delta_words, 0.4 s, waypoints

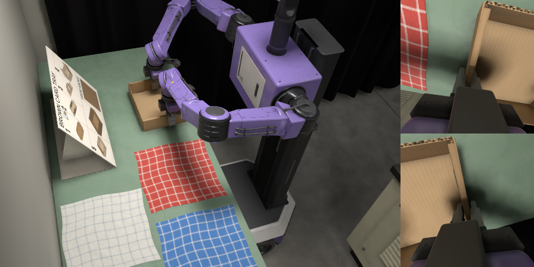R -124 1156 1279, -8 98 18, -36 -20 91, 18. L -41 1161 1072, 1 100 -2, -37 3 93, 13. Base. Camera 1185, 5 75 66, 100 -7 0

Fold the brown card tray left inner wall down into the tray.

R left 1 down 2 away 1 tipnear 6 tipright 2 open 15 L down 2 tipnear 1 open 15 B500500500
